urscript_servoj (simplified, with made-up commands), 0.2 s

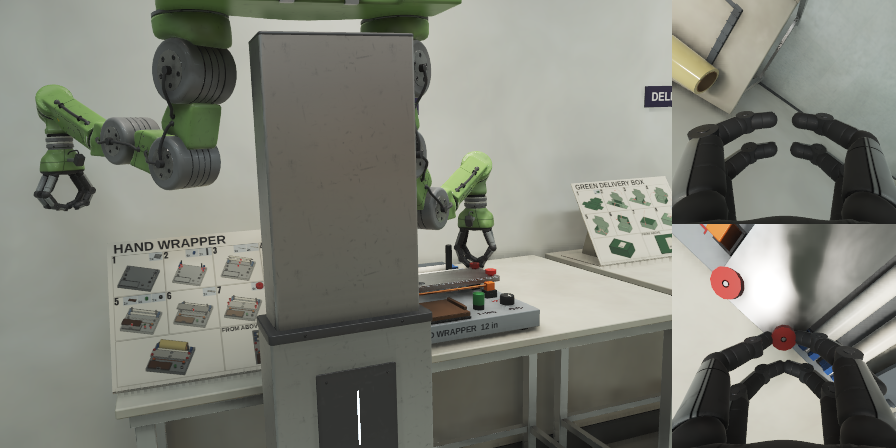R joints 54 -4 35 78 124 142 23, 316 -527 109, -2 1 -100, 68 73 -1, 20, tips 18 -18 145, 18 18 146, -18 5 142, -18 -5 142. L joints 35 17 76 21 117 151 26, 497 491 311, 0 0 -100, -57 82 0, 14, tips 18 15 131, 18 -15 131, -18 -15 130, -18 15 131. Torso joints 841. Base. Camera -980 281 462, 94 -30 -15, -31 -95 -4
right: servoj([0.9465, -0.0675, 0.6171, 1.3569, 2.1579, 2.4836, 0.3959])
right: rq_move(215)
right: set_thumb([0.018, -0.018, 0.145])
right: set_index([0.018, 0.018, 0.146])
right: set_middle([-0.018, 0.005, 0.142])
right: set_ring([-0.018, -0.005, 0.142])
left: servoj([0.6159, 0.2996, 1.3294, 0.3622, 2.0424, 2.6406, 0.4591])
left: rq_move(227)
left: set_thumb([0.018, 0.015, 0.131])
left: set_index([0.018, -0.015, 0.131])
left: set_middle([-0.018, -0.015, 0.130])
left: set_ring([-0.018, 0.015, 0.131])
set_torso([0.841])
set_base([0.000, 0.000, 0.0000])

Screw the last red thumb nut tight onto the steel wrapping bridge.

right: servoj([0.9663, -0.0332, 0.5438, 1.4132, 2.1328, 2.5172, 0.8086])
right: rq_move(246)
right: set_thumb([0.018, 0.004, 0.135])
right: set_index([0.018, -0.014, 0.130])
right: set_middle([-0.018, -0.013, 0.132])
right: set_ring([-0.018, 0.012, 0.132])
left: servoj([0.6162, 0.3001, 1.3284, 0.3625, 2.0428, 2.6400, 0.4593])
left: set_index([0.018, -0.014, 0.130])
set_base([0.000, 0.000, 0.0002])
